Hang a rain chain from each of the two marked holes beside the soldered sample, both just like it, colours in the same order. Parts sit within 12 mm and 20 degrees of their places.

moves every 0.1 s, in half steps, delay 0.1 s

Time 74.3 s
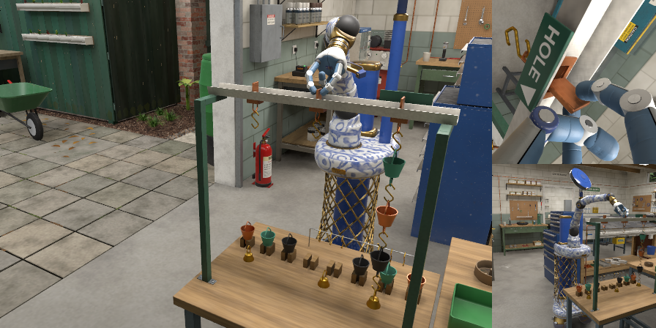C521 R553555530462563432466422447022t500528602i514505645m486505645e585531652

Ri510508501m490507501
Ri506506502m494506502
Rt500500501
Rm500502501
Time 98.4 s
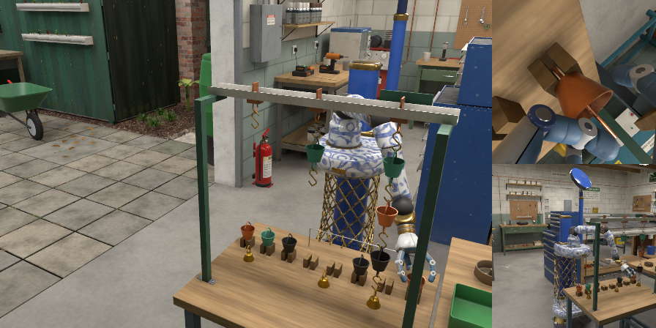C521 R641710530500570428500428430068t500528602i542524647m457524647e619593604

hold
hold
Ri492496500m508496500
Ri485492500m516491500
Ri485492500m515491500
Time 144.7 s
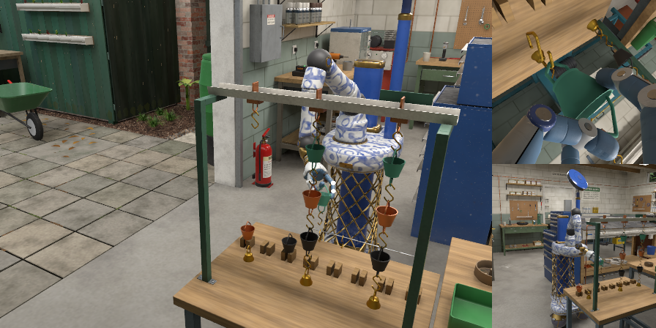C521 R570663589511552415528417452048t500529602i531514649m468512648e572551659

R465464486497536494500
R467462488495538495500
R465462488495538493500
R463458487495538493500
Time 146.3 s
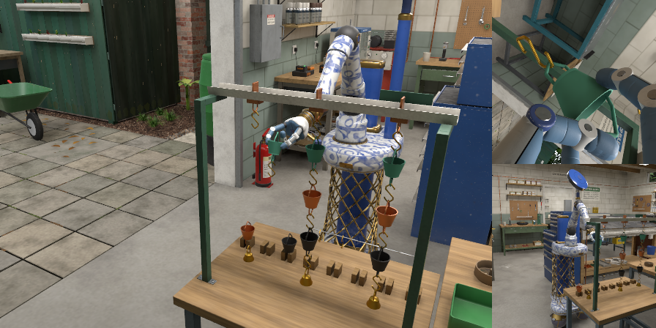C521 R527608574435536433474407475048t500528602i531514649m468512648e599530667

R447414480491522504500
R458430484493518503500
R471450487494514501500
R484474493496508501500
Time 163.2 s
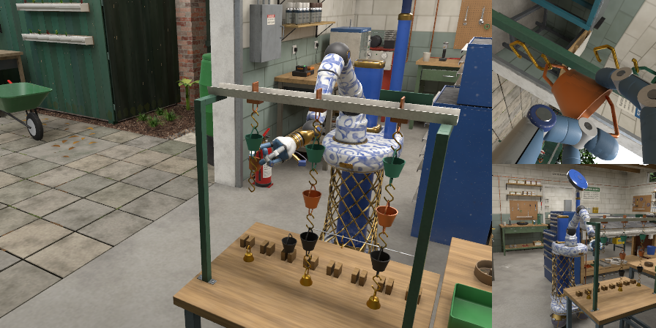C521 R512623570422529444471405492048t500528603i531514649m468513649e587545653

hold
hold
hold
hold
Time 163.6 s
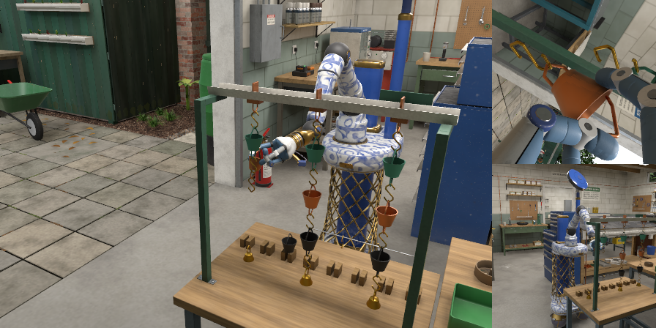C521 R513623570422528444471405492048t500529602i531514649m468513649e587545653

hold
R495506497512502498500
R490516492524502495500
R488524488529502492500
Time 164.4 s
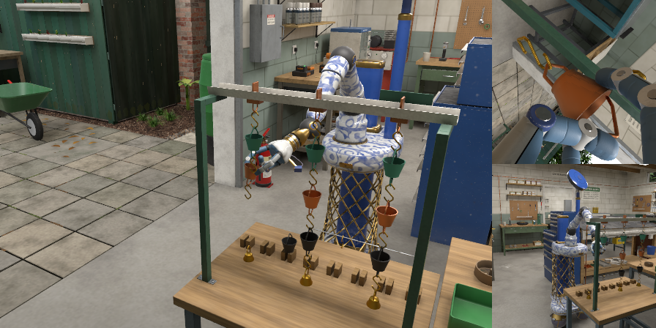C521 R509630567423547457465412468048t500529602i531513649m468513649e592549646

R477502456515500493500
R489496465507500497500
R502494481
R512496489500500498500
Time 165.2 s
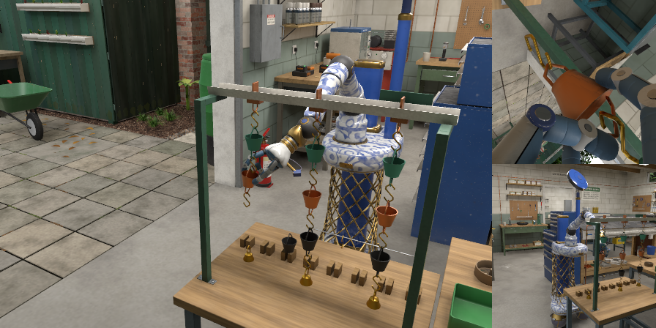C521 R508632557428558462458419459048t500528602i531514649m468513649e589556641

R511518494490500482500
R507510497494500489500
hold
hold
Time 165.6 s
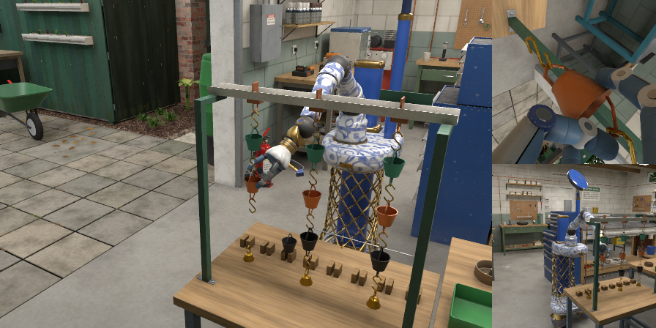C521 R510635556435563458449422464048t500528602i531514649m468513649e586556643

hold
Ri509505500m491505500
Ri517510500m483510500
Ri518510500m482510500
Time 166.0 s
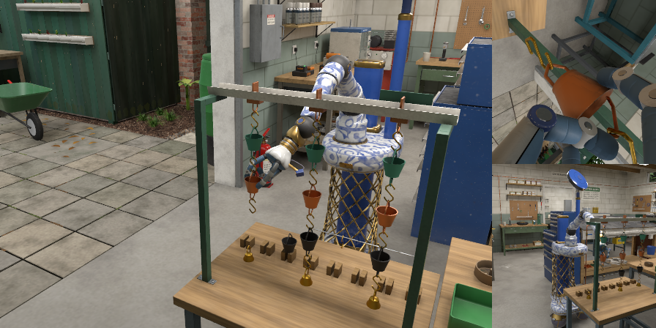C521 R510635556435563457449422464053t500528603i535516649m465515649e586555643

Ri512508499m488508499
Ri500503498m500503498
Ri495501498m505501498
Ri495500499m506500499
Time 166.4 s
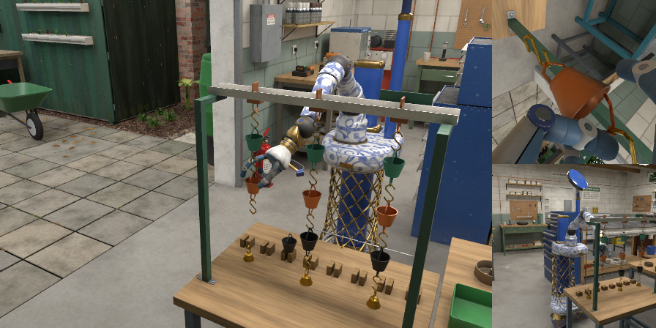C521 R510635556435563457449422464073t500529602i547524648m453524648e586555643

Ri497500499
hold
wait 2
R523500516
R551502533
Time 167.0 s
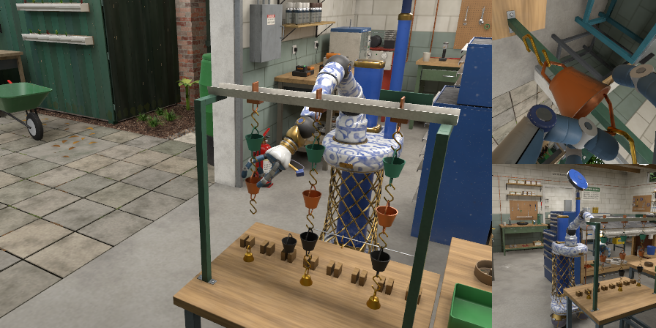C521 R510635556435563457449422464068t500528602i542524647m457524647e586555643

R576504544
R591516548
R595534539
R592552525500502500500
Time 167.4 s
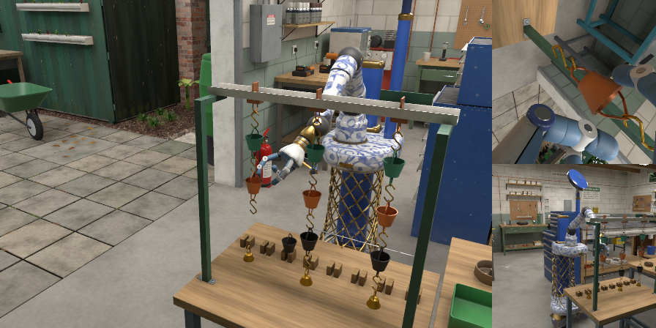C521 R525637564435562457449422464068t500528602i542524647m458524647e600547644

R585570510500504500500
R580582503498504502500
R571588509
R561590521500502500500
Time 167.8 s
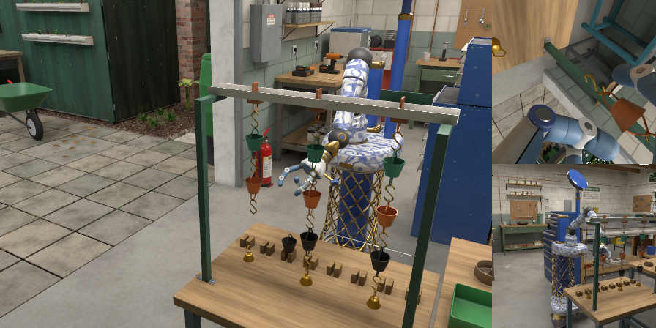C521 R544651567434561457449421466068t500528602i542524647m458524647e607549640

R544590538501504496500
R533590555501504496500
R519586568503504495500
R509584569503504493500
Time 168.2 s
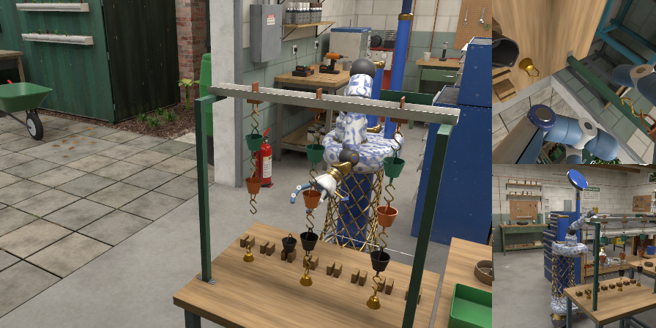C521 R554670575433562459447422467068t500528603i542524647m458524647e608558633

R499590557
R494596540501502496500
R493582518
R493558503
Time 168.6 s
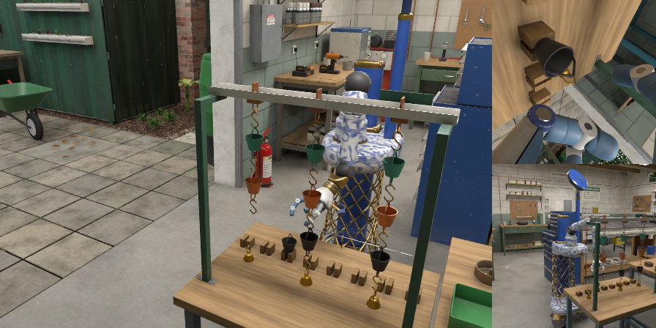C521 R554690587435565461444424467068t500529602i542524647m458524647e602570628

R496528501
R498508500
hold
hold
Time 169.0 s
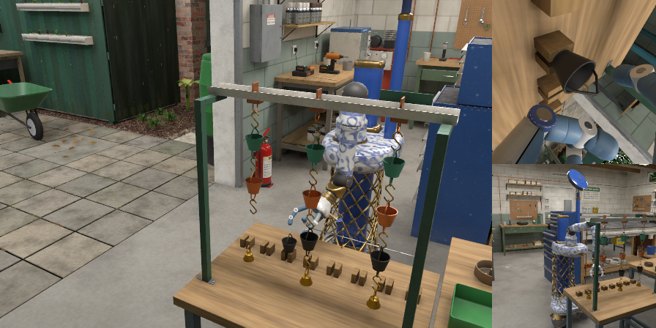C521 R554698587435565461444424467068t500528603i542524647m458524647e600578626

R488516492
R475536485
R470544481
R474544483
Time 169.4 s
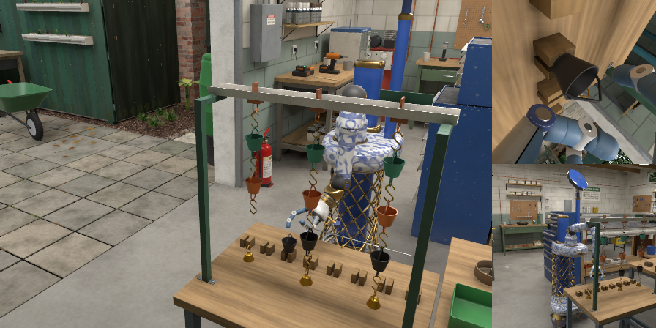C521 R551702586435565462444424467068t500529602i542524647m458524647e599582625

R479536488
R484526491
R493514495
hold
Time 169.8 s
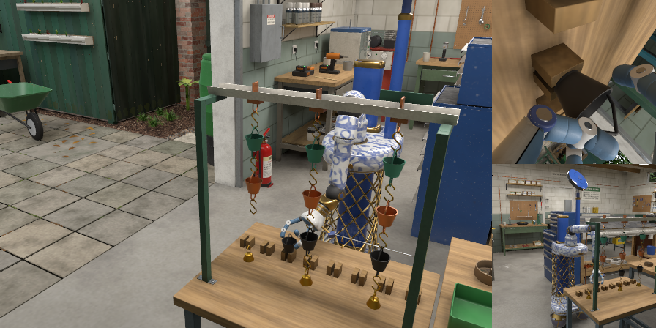C521 R546710583435565462444424467068t500528602i542524647m458524647e596590624

R500500500
hold
Ri490495500m508495499
Ri485492501m516491500
Ri486492500m515492500
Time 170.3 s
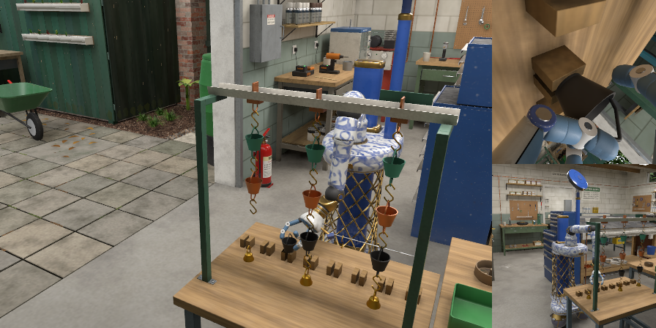C521 R546711583435565461444424467065t500528603i540523647m459523647e596591624

Ri488493500m514492500
Ri484491498m516492498
hold
Ri485495497m515495497
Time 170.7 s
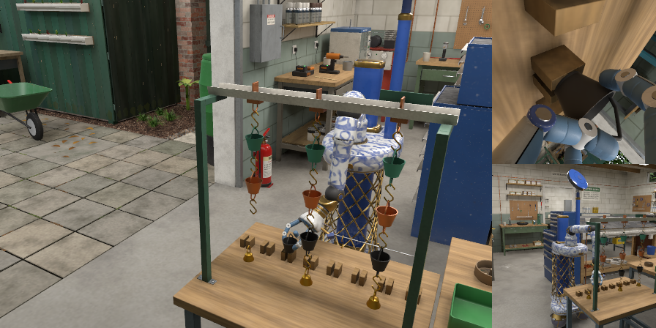C521 R546710582435565461444424467050t500529602i532516648m468516649e596591624

hold
Ri486497497
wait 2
R502470502e495470507
R504440501502498500500
R513428506500486500500
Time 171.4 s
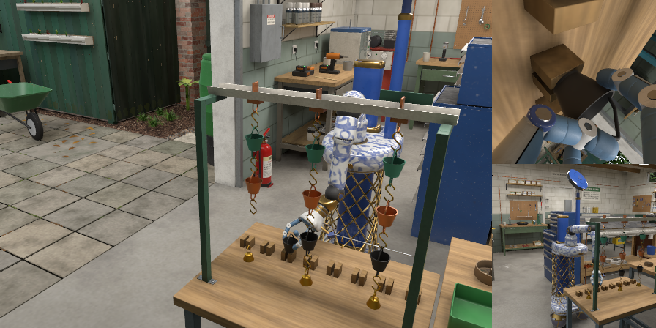C521 R546708583435565461444424467049t500528602i531514649m469514649e596589624

R524434510498474502500
R531448512496468503500
R533462512496466503500
R535468512498464502500
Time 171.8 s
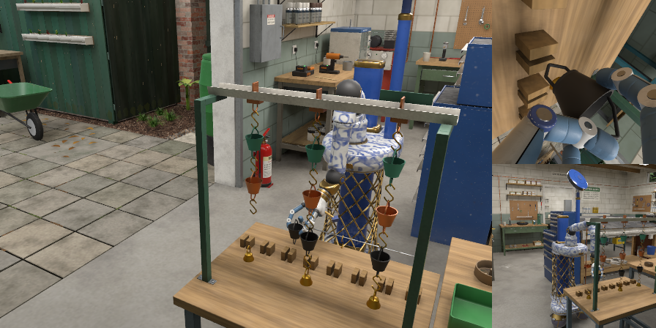C521 R551694584441564451451423459048t500528603i531514649m469513649e594575628

R535468512498464502500
R535468514496464503500
R535470514496464503500
R535474514496464503500
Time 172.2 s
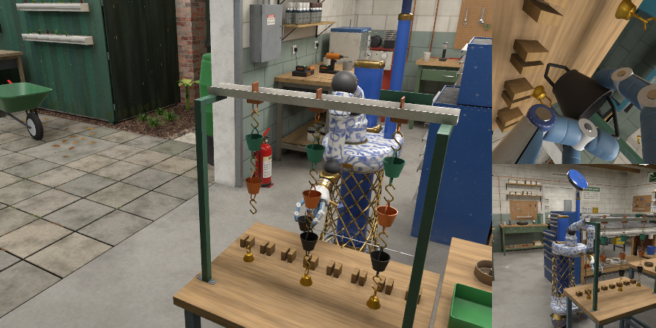C521 R559687586455562436465422449048t500529602i531514649m469513649e591568633

R535478514497462505500
R538484515497462505500
R540488515497464505500
R540492517497464507500
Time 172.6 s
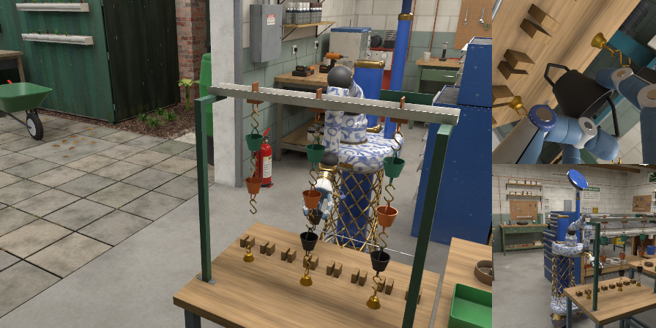C521 R568683589473560425482420443048t500528602i531514649m469513649e588564636

R540496517497464507500
R542498518499464506500
R542498518499464506500
R542498518497464507500
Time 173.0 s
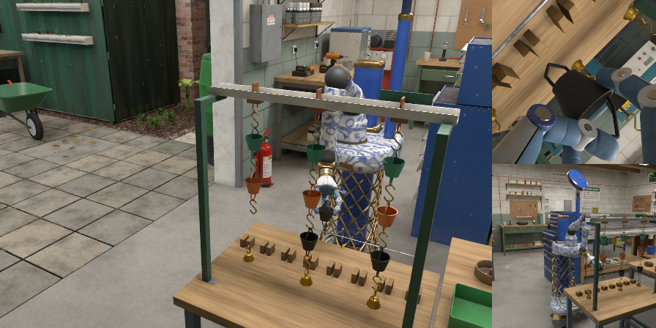C521 R577681593491558419502419442048t500528602i531514649m469513649e586564637

R540500517497464507500
R540500517497464507500
R542498516497464505500
R542498516499464504500
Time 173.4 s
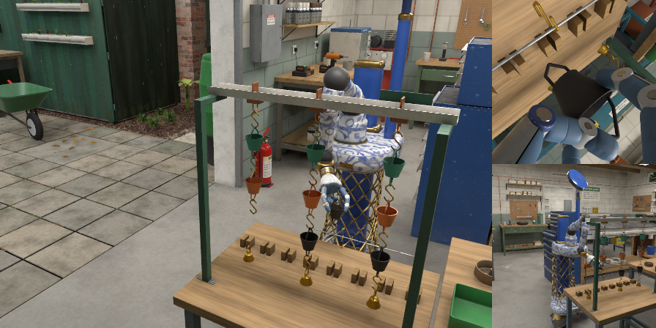C521 R587681597510556418522418447048t500528602i531514649m469513649e585566637

R540502517499466506500
R535526514499470506500
R528552509499476504500
R515558503498486502500
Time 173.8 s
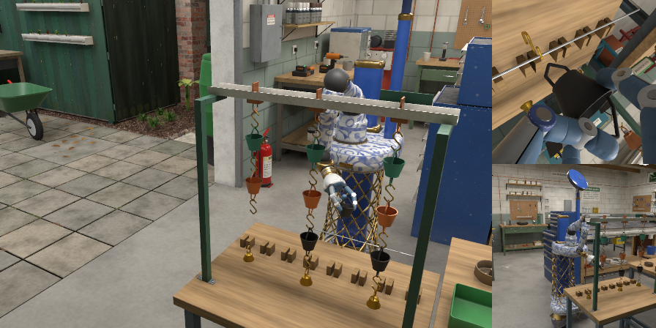C521 R596683600527556422537419455048t500528602i531514649m469513649e585568635

R504548499
R500526500e498528490
Re505508495
hold
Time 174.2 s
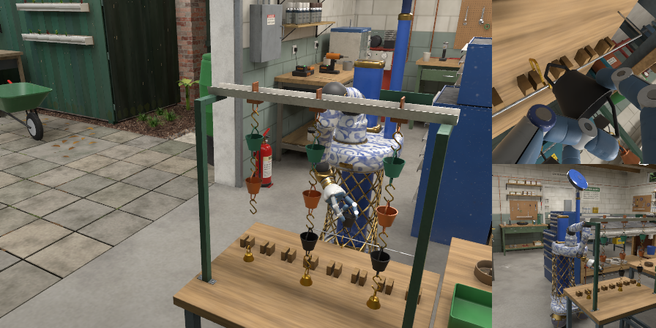C521 R598693600531556423541419458048t500528602i531514649m469513649e583579632

hold
R491508485498492502500
R484514472497486505500
R482514471497490505500
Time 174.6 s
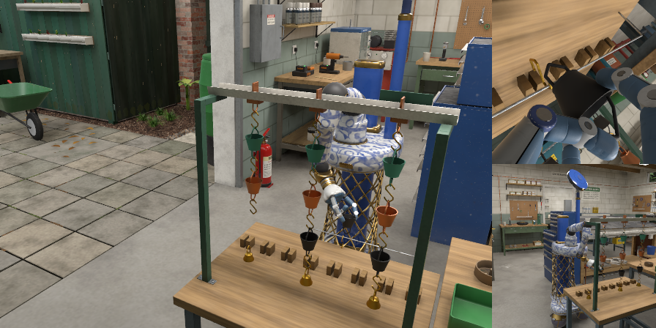C521 R598694599533556424542419459048t500528603i531514649m469513649e583580632

R485506476
R488500482
R491496485
R494486491
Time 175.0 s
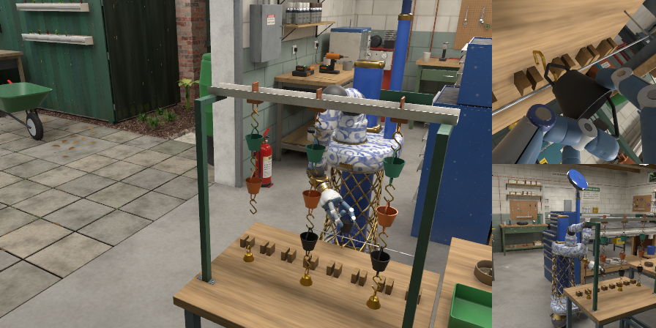C521 R594696594535555424546419462048t500529602i531514649m469513649e583581631

R497476494
R498472498
R497472496
R496472491
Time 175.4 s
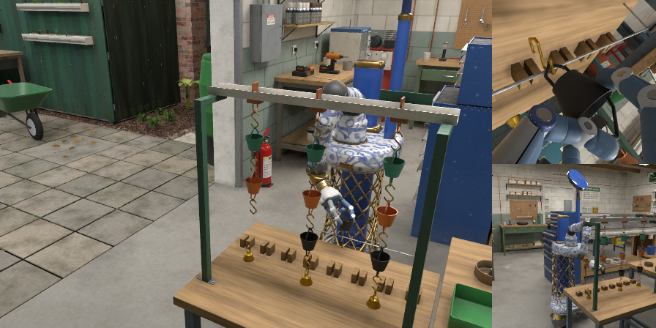C521 R593691592535555424546420462048t500528602i531514649m469513649e584577632

R493474483
R488472480
R486464478
R482448481500504500500e515454515
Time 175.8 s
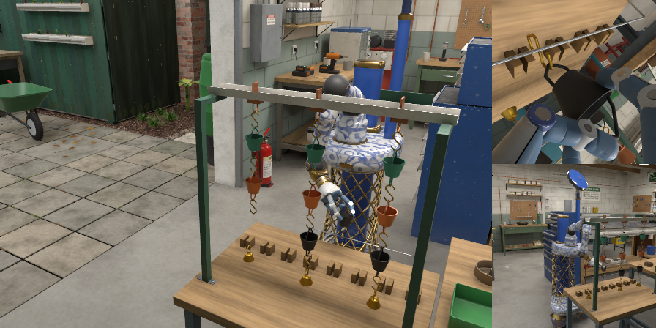C521 R592686589535555424546420462048t500528602i531514649m469513649e585571634

R475440485500510498500e516448519
R463460489501520496500
R449486492501530496500
R444500493501536496500
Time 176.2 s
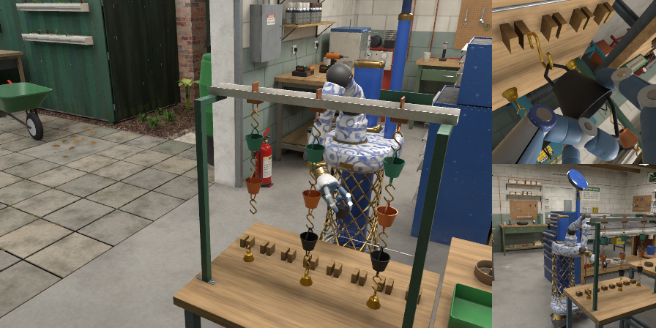C521 R586675586530555422542419458048t500528602i531514649m469513649e587562638

R446504492501536496500
R446504492501536496500
R444504493501536496500
R444504493501536496500
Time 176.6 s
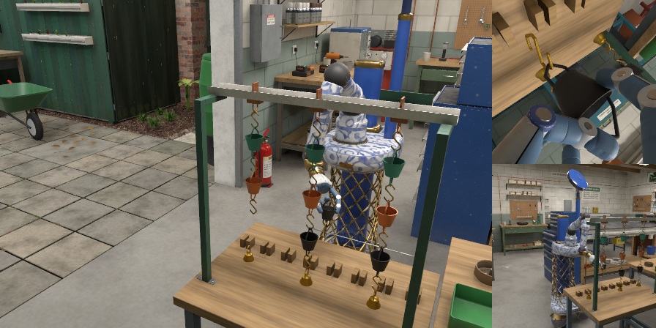C521 R574676584510556417526418448048t500528603i531514649m469513649e585562639

R444504493501536496500
R446504492501536496500
R446504492501536496500
R446504492501536496500
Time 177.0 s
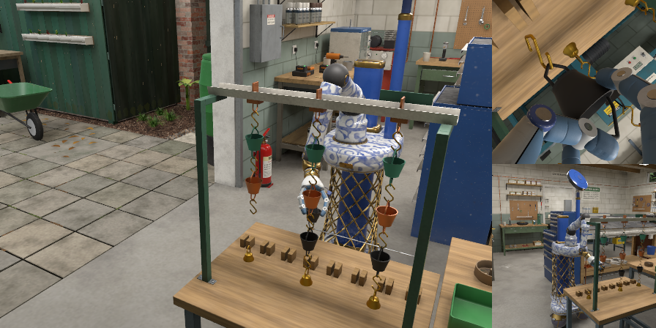C521 R561677582491556418508418443048t500529602i531514649m469513649e585563639

R446504492503538495500
R445502490503536495500
R445502490501536496500
R443502491501536496500
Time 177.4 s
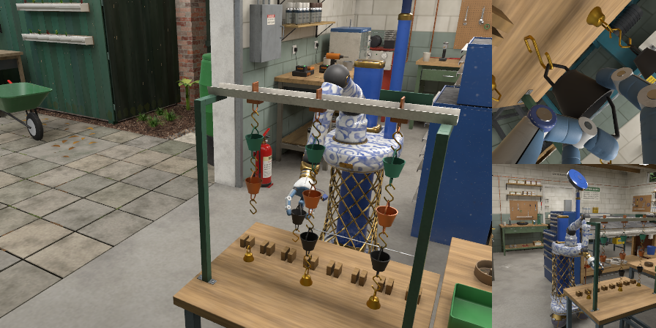C521 R548678580472559424489419442048t500528603i531514649m469513649e585563638

R443502491501536496500
R445502490501536496500
R445504490503536495500
R443504491503538495500
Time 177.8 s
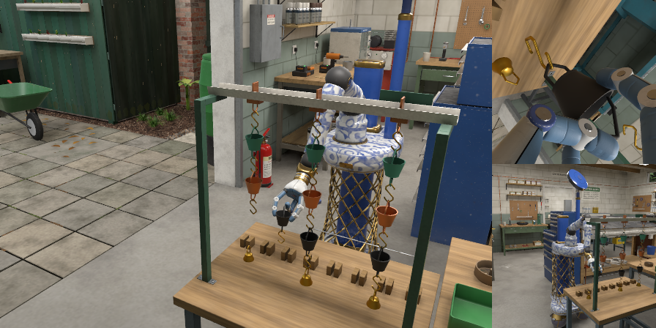C521 R535679578455560434471421447048t500529602i531514649m469513649e587565636

R443504491501536496500
R442516495502534498500
R444530497502530498500
R459540500502518498500
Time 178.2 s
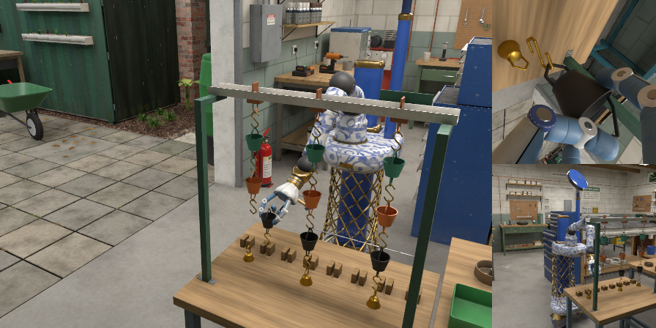C521 R522681577442563449455423455048t500528602i531514649m469513649e590571632

R478538504
R491524506
hold
hold
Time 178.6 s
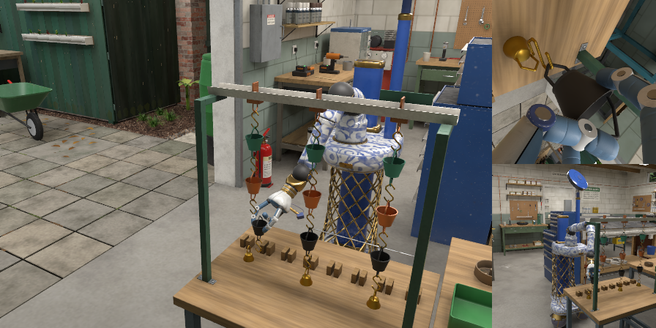C521 R516689578439565454450424459048t500528602i531514649m469513649e589579629

hold
hold
R493504503
R485510505
